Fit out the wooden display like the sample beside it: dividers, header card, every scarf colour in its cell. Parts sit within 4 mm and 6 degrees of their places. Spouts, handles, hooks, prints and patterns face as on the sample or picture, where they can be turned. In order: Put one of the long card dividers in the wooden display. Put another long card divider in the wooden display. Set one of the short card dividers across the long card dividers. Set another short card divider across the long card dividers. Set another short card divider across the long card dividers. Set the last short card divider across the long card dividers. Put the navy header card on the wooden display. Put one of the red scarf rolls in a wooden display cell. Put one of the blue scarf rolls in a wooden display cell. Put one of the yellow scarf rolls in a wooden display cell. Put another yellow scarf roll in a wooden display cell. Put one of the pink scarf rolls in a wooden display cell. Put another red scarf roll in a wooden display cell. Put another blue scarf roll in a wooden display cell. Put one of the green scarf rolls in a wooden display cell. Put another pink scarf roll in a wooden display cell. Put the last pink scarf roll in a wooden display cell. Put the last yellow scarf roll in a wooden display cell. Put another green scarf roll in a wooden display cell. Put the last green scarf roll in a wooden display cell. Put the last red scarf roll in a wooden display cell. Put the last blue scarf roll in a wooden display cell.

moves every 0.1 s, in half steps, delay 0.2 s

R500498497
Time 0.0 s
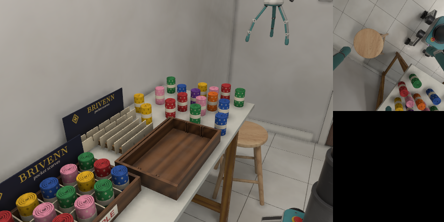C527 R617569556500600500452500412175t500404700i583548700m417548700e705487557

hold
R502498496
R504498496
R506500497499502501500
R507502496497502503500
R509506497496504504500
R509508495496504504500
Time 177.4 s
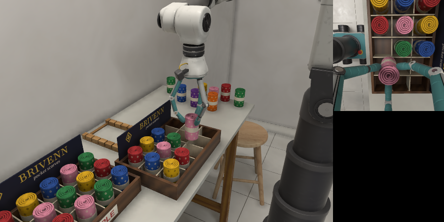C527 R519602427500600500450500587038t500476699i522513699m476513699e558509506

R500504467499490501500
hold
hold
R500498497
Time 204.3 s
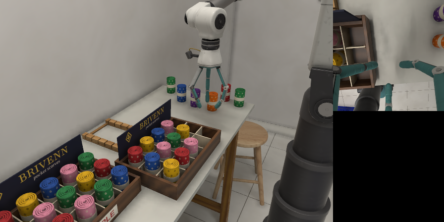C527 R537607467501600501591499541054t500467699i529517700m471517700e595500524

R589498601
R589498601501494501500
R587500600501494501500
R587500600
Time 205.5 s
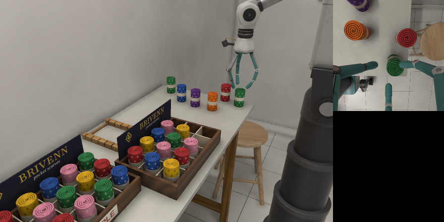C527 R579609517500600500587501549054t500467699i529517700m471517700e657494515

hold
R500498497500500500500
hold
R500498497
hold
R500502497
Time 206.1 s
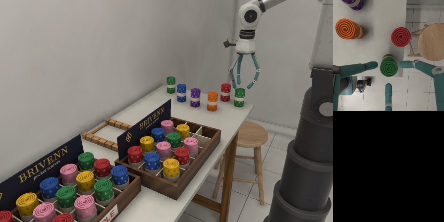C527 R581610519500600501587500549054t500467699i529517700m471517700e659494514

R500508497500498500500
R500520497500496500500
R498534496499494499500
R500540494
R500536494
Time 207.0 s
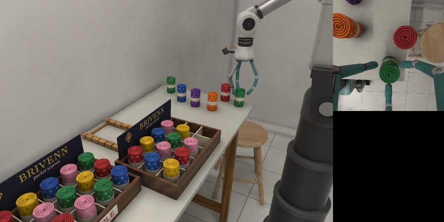C527 R581618519500600500586500552054t500467699i529517700m471517700e655496516

hold
Rt500502501i497498500m503498500
Rt500504501i495497500m504497500
Rt500505500m504497500
Rt500506500i495497500m505497500
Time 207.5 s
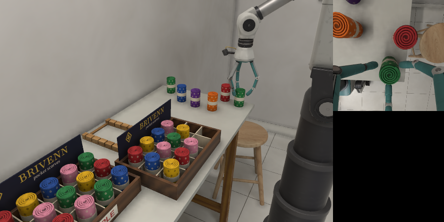C527 R581619519500600500586500552053t500468699i528516700m471517700e654496517

Rt500506500i495497500m505497500
Rt500505500i499499500m501500500
Rt500503498i494497498m505497498
Rt500508497i487493496m512493496
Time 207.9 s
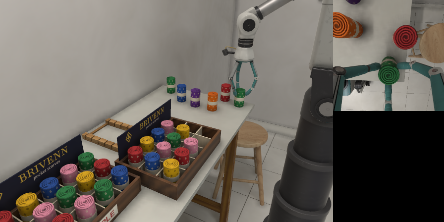C527 R581619519500600500586500552041t500474700i523514700m476514700e654496517

Rt500513496i481489493m519489494
Rt500514496m519490494
R500496497i482489494
R500486497
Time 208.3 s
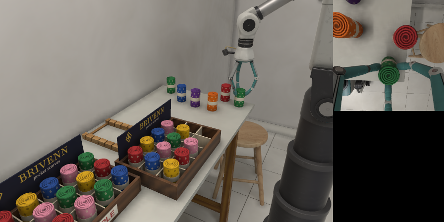C527 R581619519500600500586500552038t500476699i522513699m477513699e654496517

R498472496501498501500m519490494
R491448481501490501500t500512497
R479432461500480500500
R462430432500464500500
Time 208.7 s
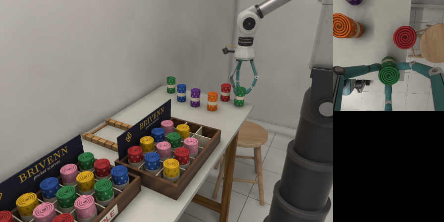C527 R581616519500600500585500552038t500476699i522513699m477513699e655495516

R447440410500450500500
R435456394500440500500e442500528
R432468385500434500500e418496533
R429478383500434497500e400498538
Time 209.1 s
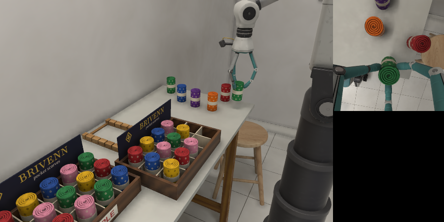C527 R574606508499600500573500569038t500476699i522513699m477513699e655495516

R430484381500432500500e388502533
R430490381499432499500e375508529
R431492380499432501500e366506521
R429494380499432501500e359510514
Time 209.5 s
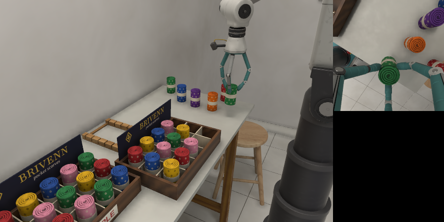C527 R564603492500600500546500589038t500476699i522513699m477513699e639494522

R429496380499434501500i481490494e352510505
R429498380499434501500e345510493
R431500380500434500500
R432498382500434500500
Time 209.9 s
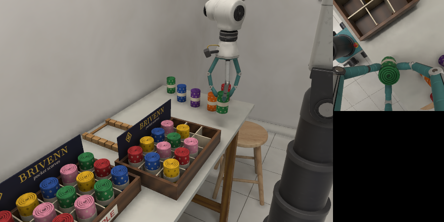C527 R552602473500600500509500600038t500476699i522513699m477513699e614496526

R433498384500434500500
R433500387499436501500
R436502389499438501500
R441502396499442501500m520491494
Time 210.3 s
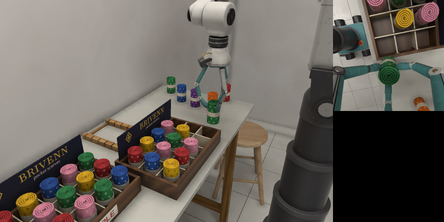C527 R540602453500600500471500596038t500476699i522513699m477513699e586498522

R447502407499448501500e399506442
R459504429500460500500
R473504450500472500500
R486504474
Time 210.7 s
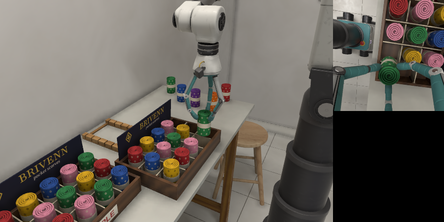C527 R530603436500600500440500580038t500476699i522513699m477513699e564500512

R495502487499494501500
hold
hold
hold
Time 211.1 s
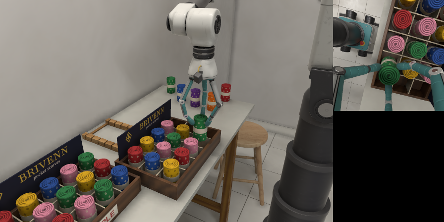C527 R526604430500600500431500572038t500476699i522513699m477513699e557500507

R500512497503498500500
R500526497506498500500
R500552497
R500566497504498498500
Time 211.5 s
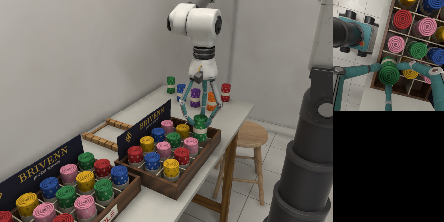C527 R526605430500600500430500572038t500476699i522513699m477513699e557501507

R500564497
R500548497
R500528497
hold
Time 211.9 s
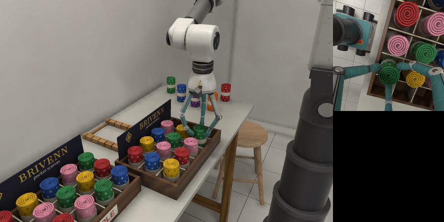C527 R526615430501600502430499571038t500476699i522513699m477513699e555506505

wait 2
Rt500509498i486493496m515493496
Rt500503500i495498499m505498499
Rt500499500i501500500m499500500
Rt500499500i501501500m499501500
Rt500498500i501501500m499501500
Rt500498500i502501500m499501500
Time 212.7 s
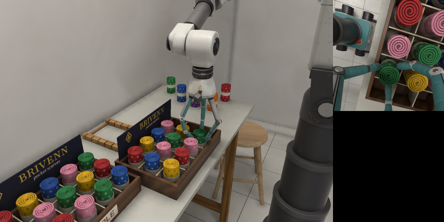C527 R526617430501600502429499571042t500474699i524514700m475514700e555508504

Rt500494500i505502500m496503500
hold
Rt500496500m498501500
hold
R501496499
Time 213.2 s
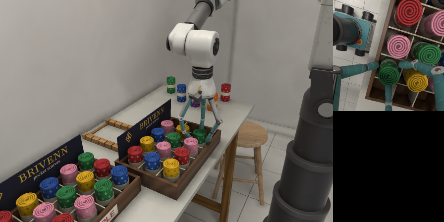C527 R526617430501600502430499571050t500470699i527516700m472516700e555508504

R500484497
R501470501t500499501
R502446518500502500500
R505430545500504500500
R506432582500508500500
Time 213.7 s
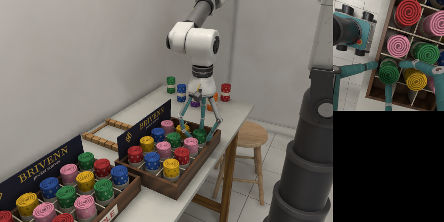C527 R526616430500600502429499571053t500467699i529517700m471517700e555507504

R512446611499510501500
R511468633499510501500e623454570
R511480641499512501500
R506490641500512500500
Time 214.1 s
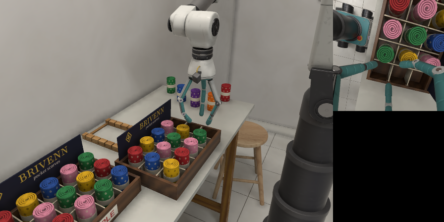C527 R526605441500600502432499573054t500466700i529517700m471517700e565499513

R500496642499512499500
R489498642499512501500
R480498642499512501500
R473496641499512501500
